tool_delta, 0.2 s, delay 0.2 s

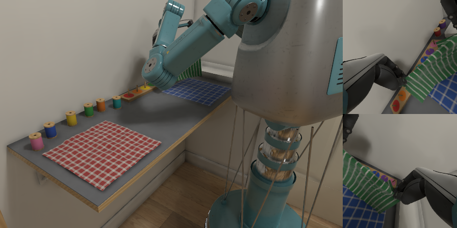R 123 294 1213, 0 100 -1, -60 0 80, 0, tips 15 38 124, 22 47 124, 4 46 124. L -38 294 1094, 0 100 0, 59 0 -81, 0, tips 16 -38 124, 22 -49 125, 4 -44 124. Base. Camera 461, 1 47 88, 100 -3 0

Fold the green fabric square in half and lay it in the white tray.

R500499499500500500500t505534482i496477487m501490494 L499501499500500500501t504466482i495525486m502509494 B543475445
